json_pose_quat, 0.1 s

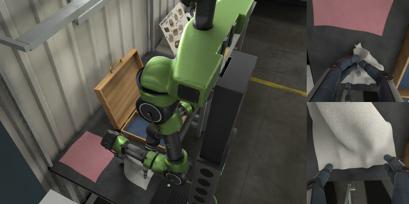R 181 103 37, 0 0 -100, 7 -100 0, 121, tips 0 -69 146, 12 68 147, -12 69 146. L 328 144 102, 0 0 -100, 1 -100 0, 0, tips 0 9 146, 12 -5 148, -12 -6 147. Base. Camera -185 785 1357, 31 -61 -73, -89 -45 0
{"right": {"position": [0.181, 0.103, 0.037], "rotation": [0.002, 0.999, 0.037, 0.000], "gripper": 0.121, "thumb": [0.000, -0.069, 0.146], "index": [0.012, 0.068, 0.147], "middle": [-0.012, 0.069, 0.146]}, "left": {"position": [0.328, 0.144, 0.102], "rotation": [0.001, -1.000, -0.003, -0.001], "gripper": 0.000, "thumb": [0.000, 0.009, 0.146], "index": [0.012, -0.005, 0.148], "middle": [-0.012, -0.006, 0.147]}, "base": [0.000, 0.000, 0.000]}

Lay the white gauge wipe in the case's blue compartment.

{"right": {"position": [0.180, 0.131, 0.039], "rotation": [0.000, 1.000, 0.028, 0.003], "thumb": [0.000, -0.070, 0.145], "index": [0.012, 0.068, 0.146]}, "left": {"thumb": [0.000, -0.015, 0.133], "index": [0.012, 0.015, 0.138], "middle": [-0.012, 0.012, 0.138]}}
